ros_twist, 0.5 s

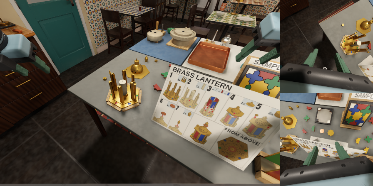R 480 -330 375, 42 -7 -90, -17 -98 0, 56. L 479 336 332, 42 8 -91, 19 -98 1, 55. Base. Head 0 47. Camera 172 0 555, 68 0 -73, 0 -100 0

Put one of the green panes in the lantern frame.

right_twist: {linear: {x: 0.000, y: 0.000, z: 0.000}, angular: {x: 0.00, y: 0.00, z: 0.00}}
right_gripper: {position: 0.056}
left_twist: {linear: {x: 0.000, y: 0.000, z: 0.000}, angular: {x: 0.00, y: 0.00, z: 0.00}}
left_gripper: {position: 0.055}
cmd_vel: {linear: {x: 0.006, y: -0.046}, angular: {z: -0.549}}
head: {pan: 0.00, tilt: 0.00}
